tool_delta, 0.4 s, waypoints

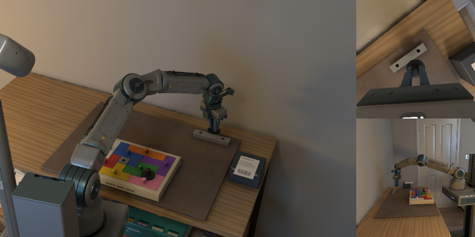R 219 1252 1646, 14 98 12, 63 1 -77, 17. Base. Camera 1363, 3 59 80, 100 -6 0

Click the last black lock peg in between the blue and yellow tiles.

R344460458499499500493 B500500500
